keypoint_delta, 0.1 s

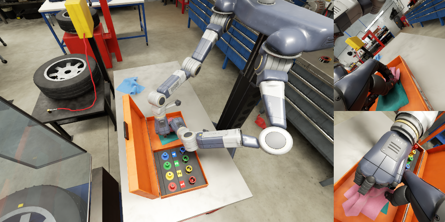R -19 750 470, -4 94 34, 24 34 -91, 1, tips 16 41 123, 24 56 124, 6 56 124, -11 43 56, -22 42 51. L 54 750 489, -14 94 32, 24 34 -91, 2, tips 17 -41 123, 23 -59 125, 6 -57 124, -10 -43 56, -22 -41 51. Base. Camera 817, -1 77 63, 100 1 0

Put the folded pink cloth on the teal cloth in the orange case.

R502508492501502495499499503t502520491i498491496m500492496r500500500l501499501 L502508493500499503502502495t501481492i498512496m499510495r500500500l500500500 B500500500
